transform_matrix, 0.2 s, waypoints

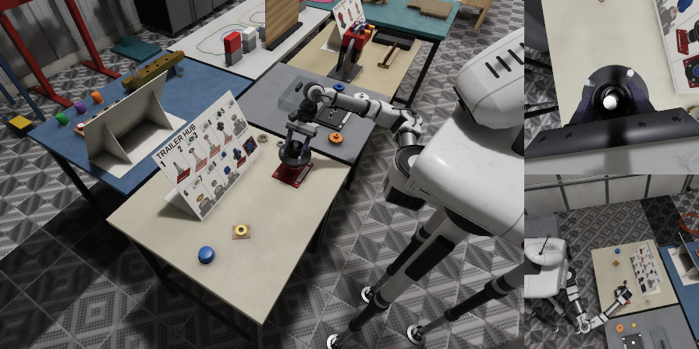R 649 -23 132, -9 49 -87, 98 20 0, 58. Base. Camera 192 643 944, 44 -47 -77, -73 -68 0
matrix: -0.171 0.981 -0.094 0.649 0.850 0.196 0.489 -0.023 0.498 0.004 -0.867 0.132; gripper: 0.058
base: 0.000 0.000 0.000

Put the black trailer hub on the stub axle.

matrix: -0.172 0.980 -0.096 0.648 0.852 0.197 0.486 -0.024 0.495 0.002 -0.869 0.132; gripper: 0.072
